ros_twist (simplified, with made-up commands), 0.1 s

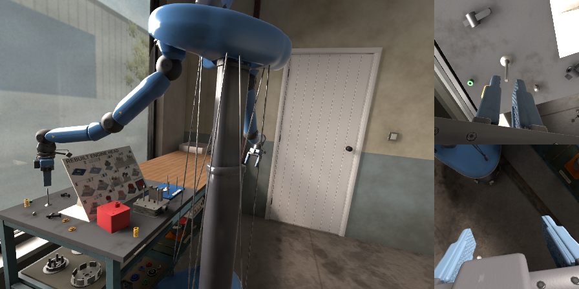R 348 -552 122, -9 40 -91, 98 21 0, 94. L 342 714 116, -1 3 -100, -98 -20 0, 20. Base. Camera -866 498 527, 85 -50 -17, -50 -86 8

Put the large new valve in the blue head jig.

right_twist: {linear: {x: 0.000, y: 0.000, z: 0.000}, angular: {x: 0.00, y: 0.00, z: 0.00}}
right_gripper: {position: 0.094}
left_twist: {linear: {x: 0.000, y: 0.000, z: 0.000}, angular: {x: -0.02, y: 0.01, z: 0.00}}
left_gripper: {position: 0.020}
cmd_vel: {linear: {x: 0.000, y: 0.000}, angular: {z: 0.00}}
